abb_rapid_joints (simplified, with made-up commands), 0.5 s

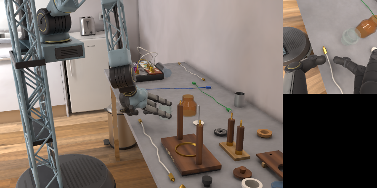R joints 72 55 -11 104 49 59 -85, 290 -519 62, 46 42 -78, 78 -61 12, 20, tips 0 -23 158, 30 125 157, 0 20 160, -30 125 157. Torso joints 574. Base. Camera -250 -1659 599, 41 85 -33, 90 -44 -3
MoveAbsJ [72.0,55.0,-11.3,103.6,49.4,58.8,-85.1], v10, fine, tool0;
g_MoveTo 20.2;
Set_thumb [0.0,-23.3,157.5];
Set_index [30.3,125.0,156.8];
Set_middle [0.0,20.1,159.8];
Set_ring [-30.3,124.9,156.9];
Set_torso [574.1];
Set_base [0.0,0.0,0.0];

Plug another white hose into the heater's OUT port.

MoveAbsJ [72.0,55.7,-11.2,103.4,49.7,58.3,-85.7], v20, fine, tool0;
g_MoveTo 20.0;
Set_thumb [0.0,-23.3,157.6];
Set_index [30.3,125.0,156.9];
Set_middle [0.0,20.1,159.9];
Set_ring [-30.3,124.9,157.0];
Set_base [0.1,0.0,0.0];
